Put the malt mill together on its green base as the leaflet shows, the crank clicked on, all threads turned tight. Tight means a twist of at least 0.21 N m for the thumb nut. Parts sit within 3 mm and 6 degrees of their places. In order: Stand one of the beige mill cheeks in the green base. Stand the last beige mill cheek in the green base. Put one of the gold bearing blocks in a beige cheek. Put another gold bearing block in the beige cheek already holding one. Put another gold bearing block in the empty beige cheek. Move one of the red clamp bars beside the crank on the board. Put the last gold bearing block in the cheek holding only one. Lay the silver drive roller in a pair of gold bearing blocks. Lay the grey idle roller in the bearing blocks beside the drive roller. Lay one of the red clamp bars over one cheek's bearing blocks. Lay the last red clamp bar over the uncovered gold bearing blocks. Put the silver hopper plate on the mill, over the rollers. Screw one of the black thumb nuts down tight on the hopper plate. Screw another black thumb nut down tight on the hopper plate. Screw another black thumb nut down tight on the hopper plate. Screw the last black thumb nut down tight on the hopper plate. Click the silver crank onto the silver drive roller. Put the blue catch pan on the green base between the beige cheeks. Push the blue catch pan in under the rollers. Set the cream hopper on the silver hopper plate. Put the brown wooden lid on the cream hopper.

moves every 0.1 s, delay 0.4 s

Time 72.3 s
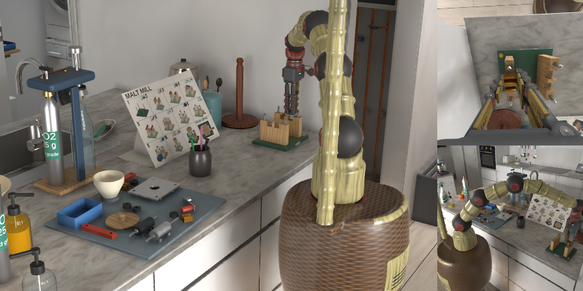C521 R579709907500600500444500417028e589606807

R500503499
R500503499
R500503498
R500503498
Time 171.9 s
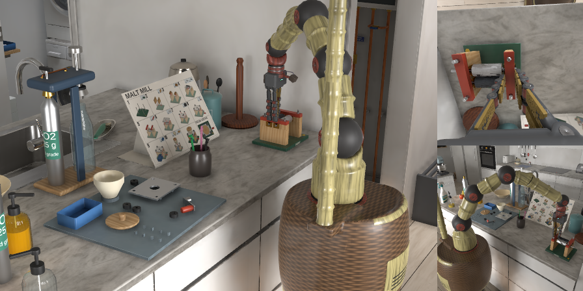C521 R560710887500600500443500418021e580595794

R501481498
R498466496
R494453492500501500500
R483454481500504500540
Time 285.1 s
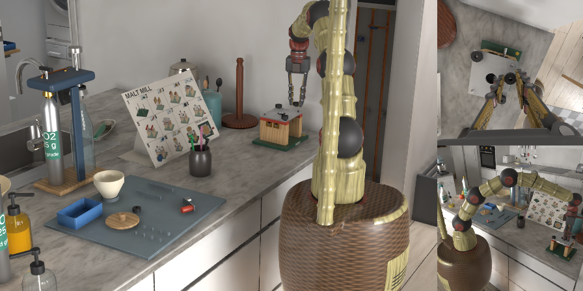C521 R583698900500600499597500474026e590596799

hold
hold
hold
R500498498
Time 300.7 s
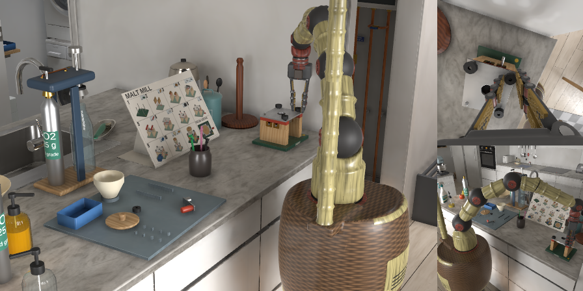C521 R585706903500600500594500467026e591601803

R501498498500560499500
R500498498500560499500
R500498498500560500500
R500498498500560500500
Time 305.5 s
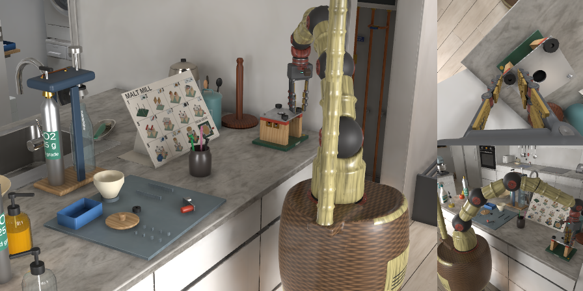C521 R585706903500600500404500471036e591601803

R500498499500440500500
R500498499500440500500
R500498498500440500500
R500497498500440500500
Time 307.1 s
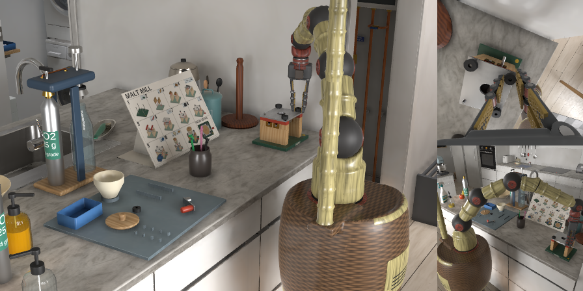C521 R585706903500600500598500480027e591601804

hold
hold
hold
R500498497
hold
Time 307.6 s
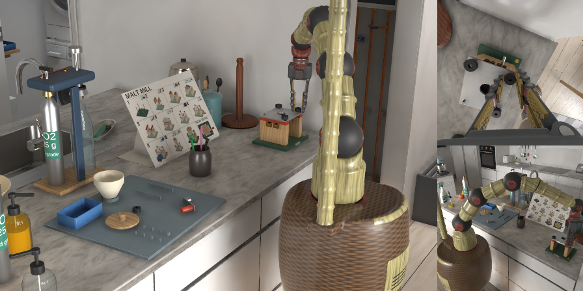C521 R585706903500600500598500480026e591601803

hold
R500498497500525500500
R500498497500549500500
R500498497500559500500
R500498497500560500500
R500498497500561500500
R500498497500561500500
R500498497500561500500
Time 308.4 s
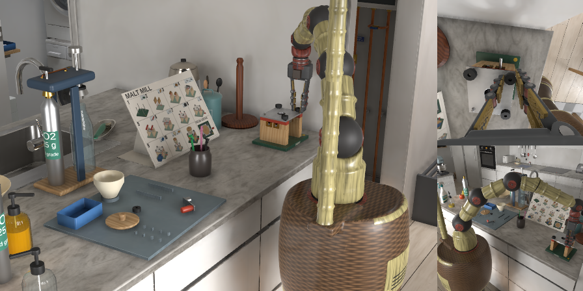C521 R585706903500600500585500448026e591601803

R500498497500561500500
R500498497500561500500
R500498497500560500500
R500498497500560500500
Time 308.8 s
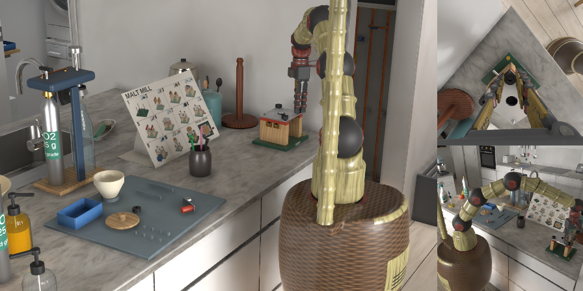C521 R585706903500600501514501401026e591601803

R500498497500561500500
R500498497500561500500
R500498497500561500500
R500498497500561500500
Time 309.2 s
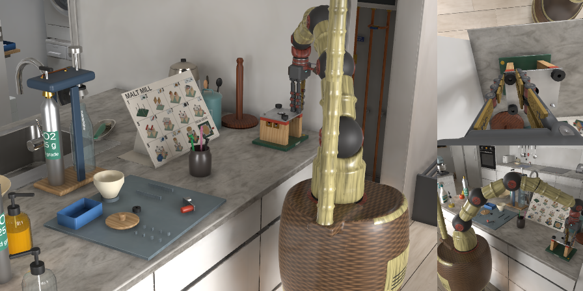C521 R585706903500600501432501427026e591601803

R500498498500560500500
R500498498500560500500
R500498498500561500500
R500498498500561500500
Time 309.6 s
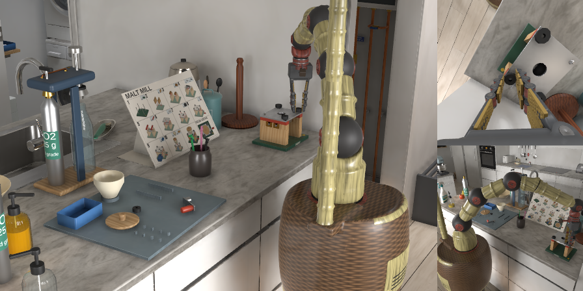C521 R585706903500600501400500506026e591601803

R500498498500561500500
R500498498500561500500
R500498498500560500500
R500498498500560500500
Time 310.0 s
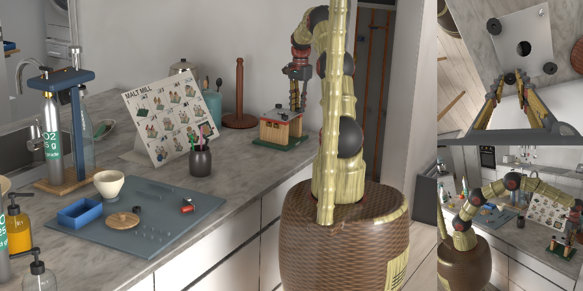C521 R585706903500600501442500581026e591601803

R500498498500560500500
R500498498500560500500
R500498498500556500510
R500498498500535500509
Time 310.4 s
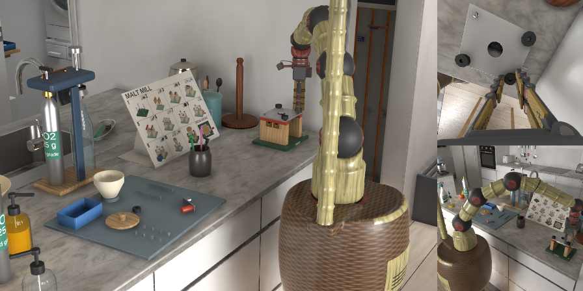C521 R585706903501600500527499596026e591601803

R500498497500513500500
hold
hold
hold
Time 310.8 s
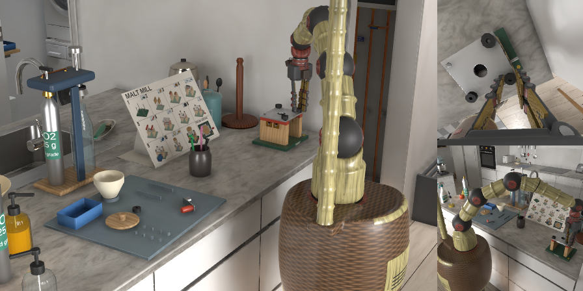C521 R585706903501600500591499542026e591601803

R501498499500496500500
R501498499500478500500
R500498499500458500500
R500498498500448500500
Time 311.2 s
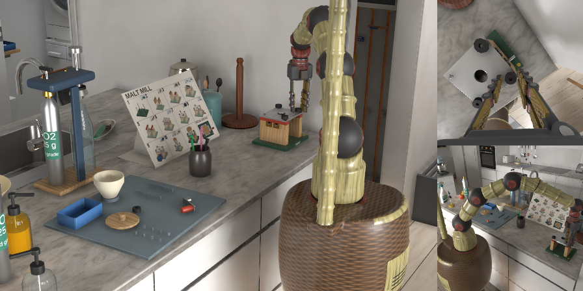C521 R585706903501600500595499531036e591601803

R500498498500446501500
R500497498500446501500
R501498498500447500500
R500498498500447500500
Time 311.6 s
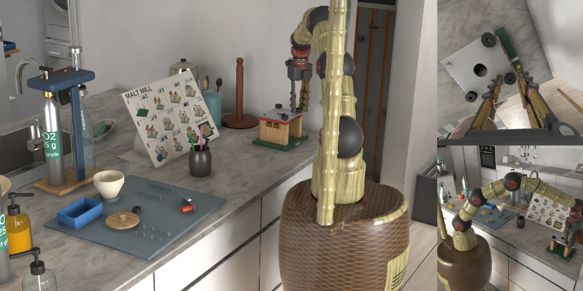C521 R585706903501600500580500559035e591602804

R500498498500446500500
R500498499500446500500
R500498498500446500500
R500498498500446500500
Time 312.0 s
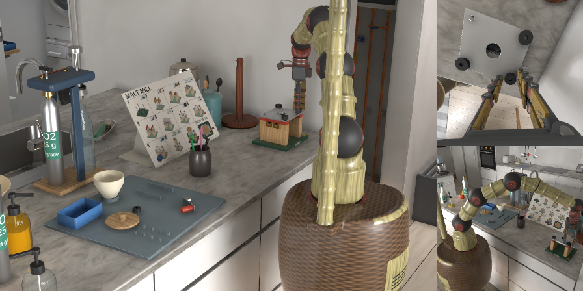C521 R585706903500600500514500599035e591601803

R501498498500446500500
R501498499500446500500
R501498499500446500500
R500498498500447500500
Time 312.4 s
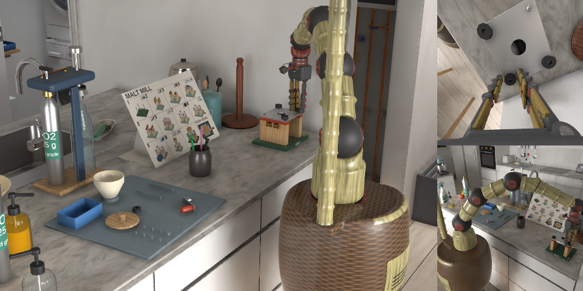C521 R585706903501600500439500579035e591601803

R500498498500447500485
R500498498500446500500
R500498499500450500500
R500498499500468500500
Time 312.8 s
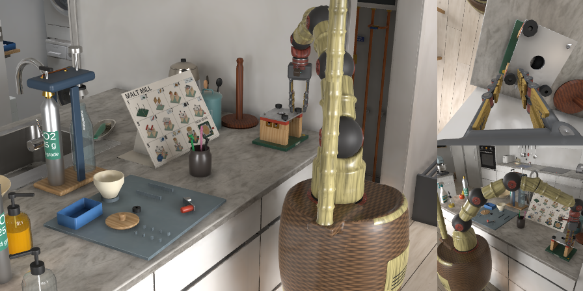C521 R585706903501600500401501511035e591601803

hold
hold
hold
R499498497500522500500
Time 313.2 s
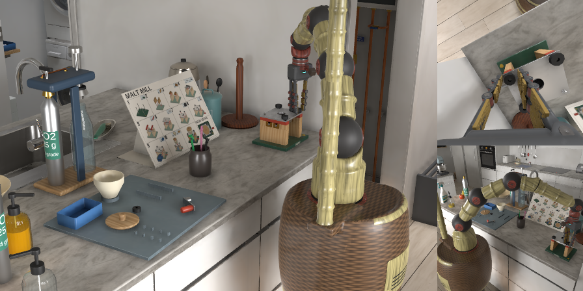C521 R585706903501600500421501439034e591601803

R499498497500543500500
R499498498500553500490
R499498498500554500500
R499498498500554500500
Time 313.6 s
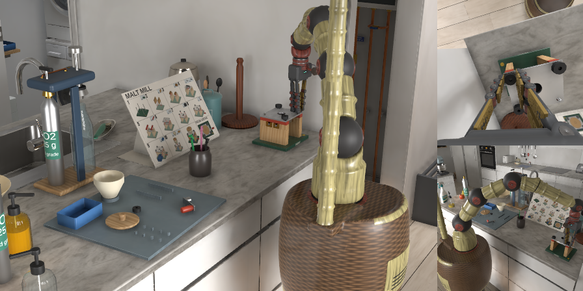C521 R585706903501600500428501431027e591601803

R500498498500554500500
R500498498500554500500
R500498498501554500500
R500498498501553500500
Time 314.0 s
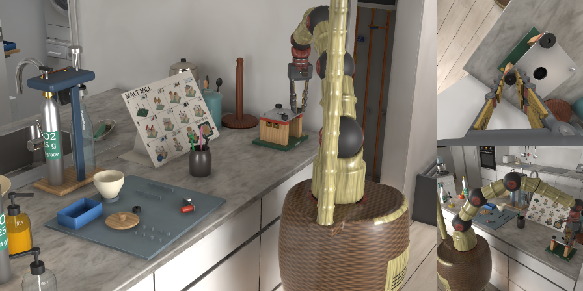C521 R585706903501600500400501493026e591601804

R500498498500552500500
R500498498500553500500
R500498498500551500500
R500498498500541500500
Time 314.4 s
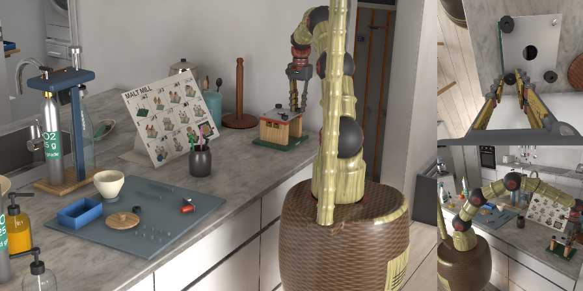C521 R585706903500600500425500566026e591601803

R500498498500531500500
R500498498500526500500
R500498498500523500500
R500498498500515500500
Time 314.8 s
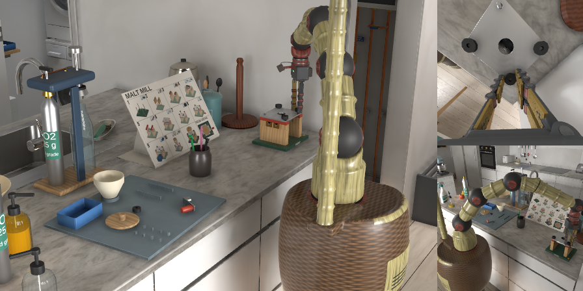C521 R585706903500600500492500600026e591601804

R500498498500507500500
hold
hold
R501498498500501500512
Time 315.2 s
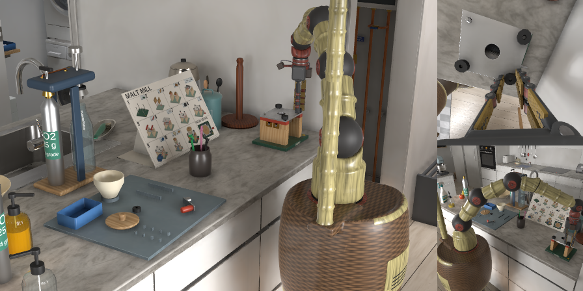C521 R585706903500600500530500595026e591601804

hold
hold
hold
hold
hold
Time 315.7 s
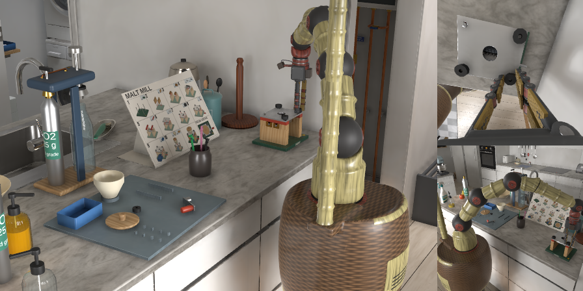C521 R585706903500600500535500594026e591601804

R500496498
R500487498
R499475497
R493463491501499500500
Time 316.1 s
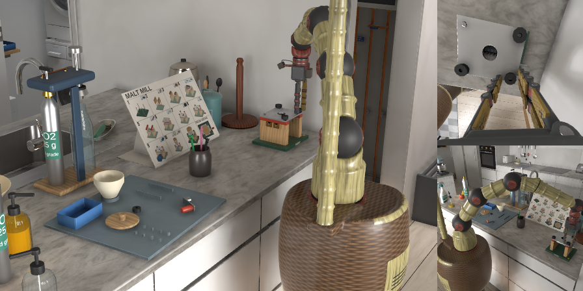C521 R585706903500600500536500593038e591601804

R485458481500498500500
R472467467500496500500
R462482456500493500500
R457492450500492500500
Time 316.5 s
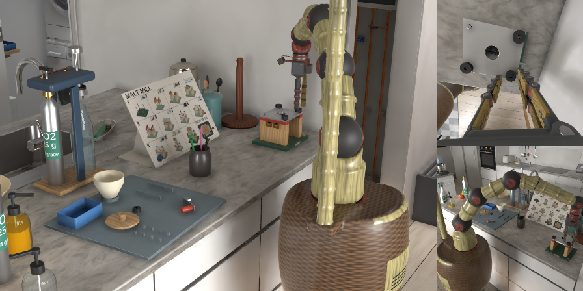C521 R585700902500600500536500593038e591600802

R457495449499491500500
R458497449499490500503
R458497450499489500500
R458496450499489501500
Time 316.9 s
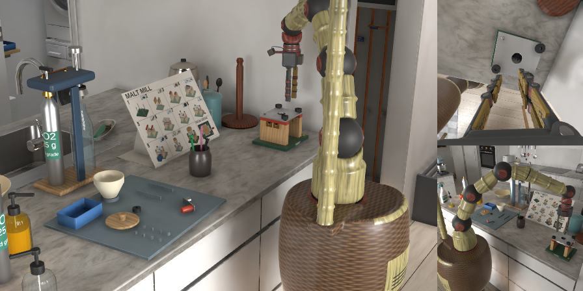C521 R572689887500600501529499596038e587588790

R457496450499488501500
R457497449499487501500
R457497449499487500500
R457496449499487500500
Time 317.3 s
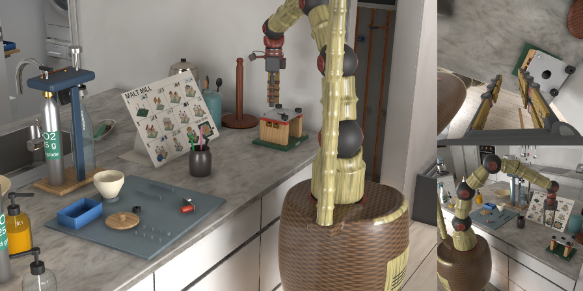C521 R553688866501600501514499599038e581579774

R457496449499486501500
R457497450499486501500
R457497450499486501500
R457497450499486501500
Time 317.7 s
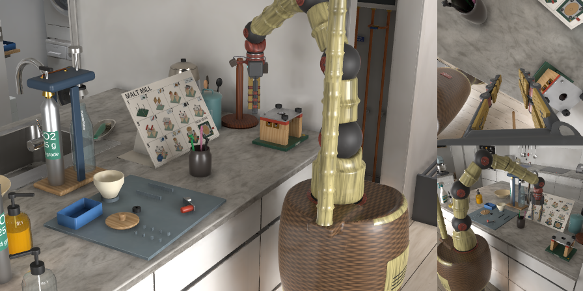C521 R535687845501600501496499600041e577574761

R457497450499486501500
R457497450499485501500
R457497450499485501500
R457499450499486501500
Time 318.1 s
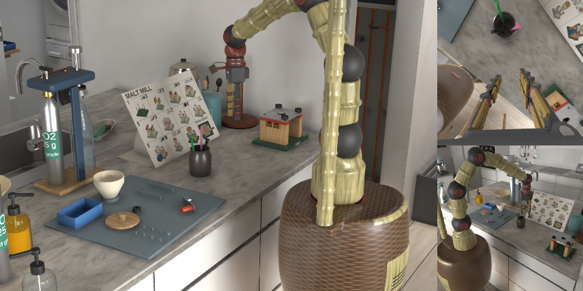C521 R517686824501600501475499597041e574571750

R457502451499486501500
R458508452499487501500
R459515453499487501500
R461522454499488501500
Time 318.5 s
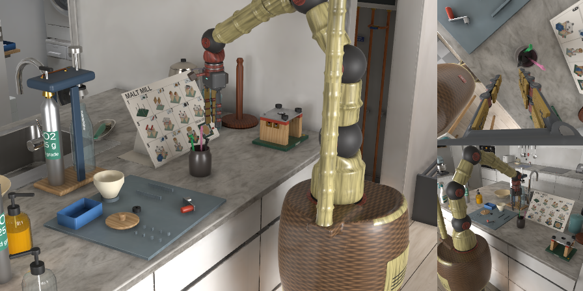C521 R498686802500600501455499589041e571570742

R462527456499489501500
R462529457499489501500
R462529456499490501500
R462528456499490501500
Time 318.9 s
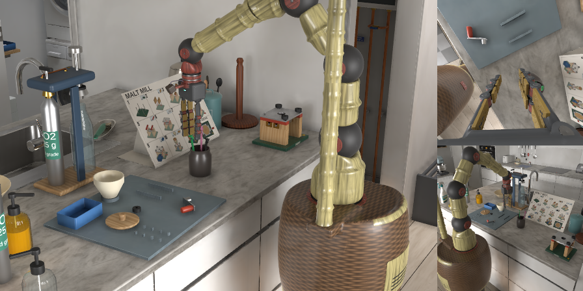C521 R480691781500600501439499579041e564572738

R463528456499491501500
R463528457499492501500
R465527460499493501500
R469524464500494501500
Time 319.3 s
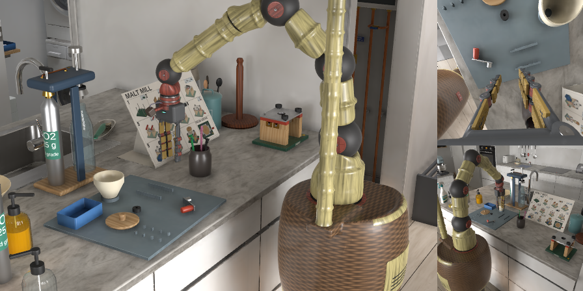C521 R464703762501600501428500569041e550577736

R473521469500495502500
R479519475499496502500
R484517482499497501500
R490513489
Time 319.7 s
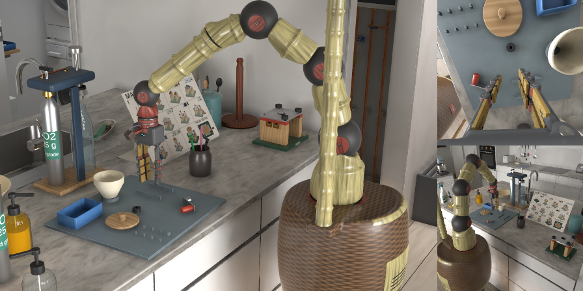C521 R449715744501600501420500560041e535585731

R495510494
R499505498
hold
R501498500
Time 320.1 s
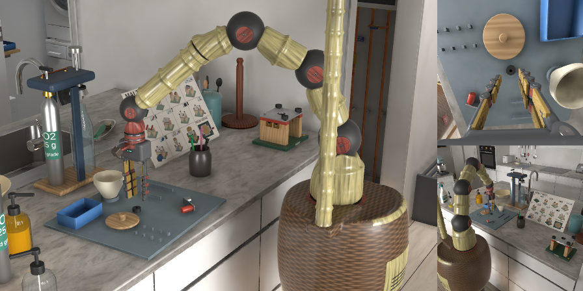C521 R440724734501600501417500556041e526592727

hold
hold
hold
R502498501
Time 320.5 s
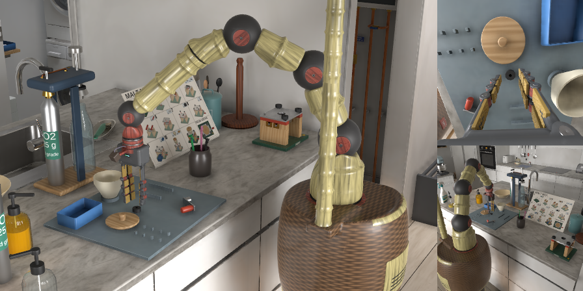C521 R439726733500600500417500556041e524594726

R502498502
R502498502
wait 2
R502507501
R503516501
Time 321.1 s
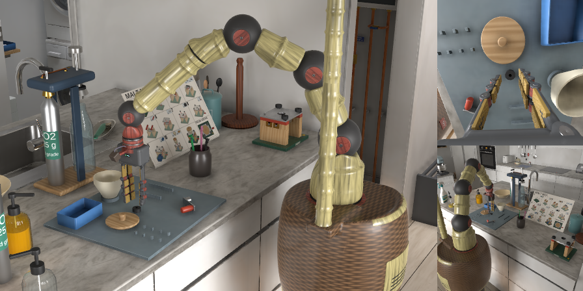C521 R439726733500600500417500556041e524594726

R503518501
R501512500
R501506500
hold
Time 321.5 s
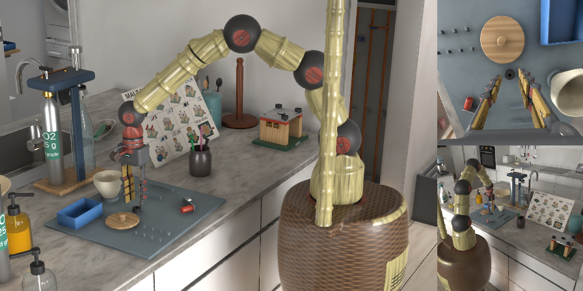C521 R439727734500600500417500556041e523595726

hold
R502498500500500501478
hold
hold
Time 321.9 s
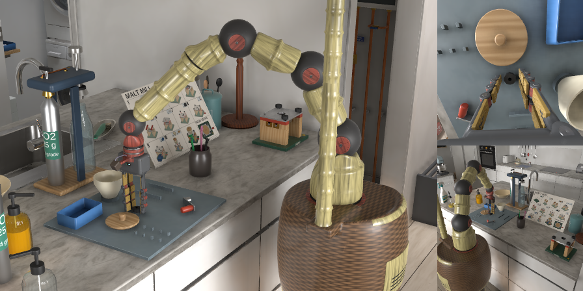C521 R439734734500600500417500556041e521598727

hold
hold
hold
hold
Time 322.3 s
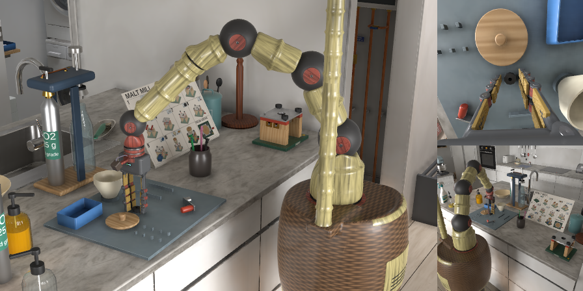C521 R439734734499600500417499556041e521598727

hold
hold
hold
R502498500500500500490
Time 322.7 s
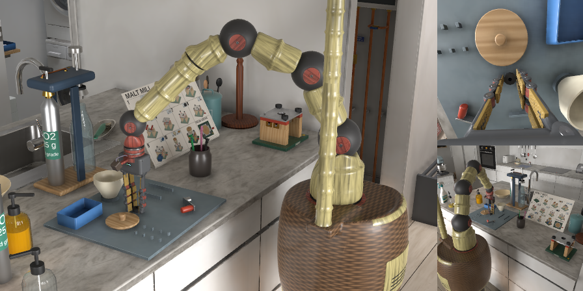C521 R439734734499600500417499556027e521598727

hold
R501497500
R501491500
R501485500
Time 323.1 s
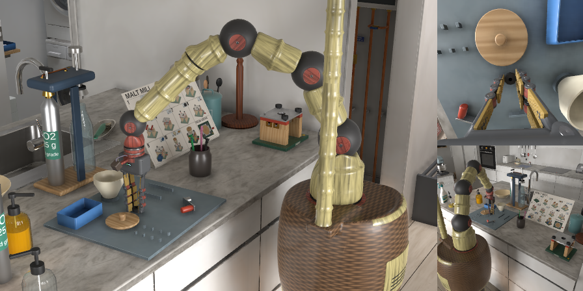C521 R439734734499600500417499556026e521598727

R502481501
R502482501
R501484500
R501489500
R501494500
